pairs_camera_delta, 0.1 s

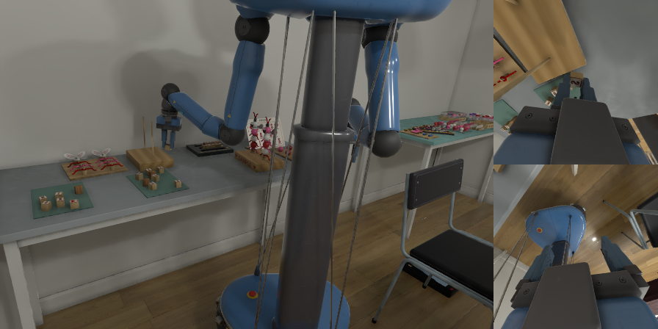R 408 -24 1378, -6 94 34, 100 3 9, 94. L -337 -85 1373, -14 92 37, 99 14 2, 23. Base. Camera 512, 6 -94 -34

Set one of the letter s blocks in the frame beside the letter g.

R: position x=+0 y=+0 z=+0 | L: position x=+21 y=-25 z=+67 rotation rx=-1.0 ry=+12.3 rz=+3.9 grip=-6 | base forward=+0 left=+0 turn_left=+0.0
